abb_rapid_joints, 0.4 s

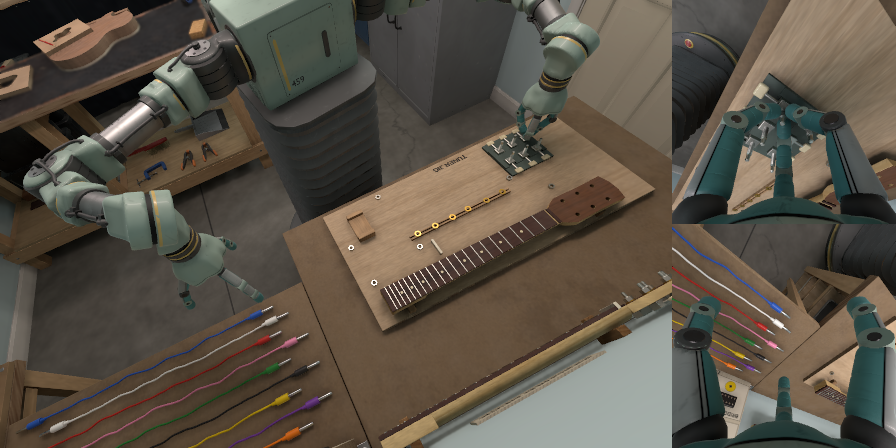R joints 89 73 -80 109 -129 121 84, 419 -422 167, 1 0 -100, 0 100 0, 142, tips 0 -82 147, 71 41 147, -71 41 147. L joints 74 67 -81 97 -130 105 56, 458 430 53, -4 1 -100, 51 86 -1, 8, tips 0 11 147, 11 -6 147, -11 -6 146. Torso joints 396. Base. Camera 795 -282 739, -51 17 -84, 53 83 -16
T_ROB_R: MoveAbsJ [89.0,73.4,-80.3,109.1,-129.3,121.2,84.2], vmax, fine, tool0;
T_ROB_R: g_MoveTo 142.1;
T_ROB_R: Set_thumb [0.0,-81.8,146.7];
T_ROB_R: Set_index [70.7,40.8,146.7];
T_ROB_R: Set_middle [-70.7,40.8,146.7];
T_ROB_L: MoveAbsJ [74.1,66.6,-80.9,96.6,-129.6,105.3,55.8], vmax, fine, tool0;
T_ROB_L: g_MoveTo 7.7;
T_ROB_L: Set_thumb [0.0,10.8,146.7];
T_ROB_L: Set_index [10.9,-6.1,146.6];
T_ROB_L: Set_middle [-10.7,-6.1,146.1];
Set_torso [396.1];
Set_base [0.0,0.0,0.0];

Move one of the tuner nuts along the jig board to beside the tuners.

T_ROB_L: MoveAbsJ [74.8,66.7,-80.9,97.0,-129.7,106.2,55.5], vmax, fine, tool0;
T_ROB_L: g_MoveTo 12.6;
T_ROB_L: Set_thumb [0.0,14.5,146.8];
T_ROB_L: Set_index [12.2,-6.9,146.6];
T_ROB_L: Set_middle [-13.3,-7.3,146.2];
